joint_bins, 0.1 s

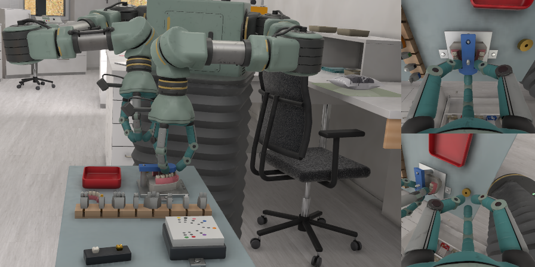R joints 81 27 -83 131 -152 115 55, 416 -48 81, 30 14 -94, -94 -14 -32, 14, tips 0 -15 146, 13 7 147, -13 7 146. L joints 86 18 -89 86 -129 109 -95, 536 57 57, 0 0 -100, -61 -79 -1, 25, tips 0 21 147, 18 -10 148, -18 -10 147. Torso joints 397. Base. Camera 1608 321 381, -96 -18 -22, -20 98 6

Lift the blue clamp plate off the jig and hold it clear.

127 128 129 127 127 130 152 26 128 128 128 128 128 128 128 128 128 129 128 129 128 128 129 127 14 128 125 126 125 130 126 132 130 126 129 128 128 128
